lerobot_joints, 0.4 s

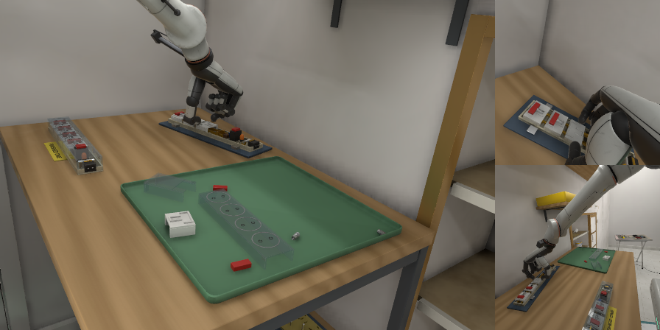R joints -10 24 101 23 26 -34, 693 186 33, -8 13 -99, 96 29 -4, 25, tips 22 35 154, 24 98 156, 9 64 89, -15 61 80, -31 60 73. Torso joints 404. Camera 207 -762 365, 51 77 -38, 85 -53 8
{"j1.pos": -9.9, "j2.pos": 24.3, "j3.pos": 101.3, "j4.pos": 22.6, "j5.pos": 26.1, "j6.pos": -34.3, "grip.pos": 18, "thumb_x.pos": 22.5, "thumb_y.pos": 35.0, "thumb_z.pos": 154.2, "index_x.pos": 23.9, "index_y.pos": 98.4, "index_z.pos": 155.7, "middle_x.pos": 9.1, "middle_y.pos": 64.2, "middle_z.pos": 89.3, "ring_x.pos": -14.8, "ring_y.pos": 61.0, "ring_z.pos": 79.8, "little_x.pos": -31.5, "little_y.pos": 59.7, "little_z.pos": 72.7, "t1.pos": 403.9}

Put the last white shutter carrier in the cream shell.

{"j1.pos": -8.9, "j2.pos": 14.8, "j3.pos": 111.8, "j4.pos": 0.2, "j5.pos": 20.7, "j6.pos": 0.5, "grip.pos": 19, "thumb_x.pos": 23.5, "thumb_y.pos": 34.0, "thumb_z.pos": 154.2, "index_x.pos": 23.9, "index_y.pos": 99.4, "index_z.pos": 155.7, "middle_x.pos": 9.2, "middle_y.pos": 62.6, "middle_z.pos": 103.2, "ring_x.pos": -13.9, "ring_y.pos": 57.0, "ring_z.pos": 90.7, "little_x.pos": -31.6, "little_y.pos": 57.0, "little_z.pos": 78.9, "t1.pos": 403.9}
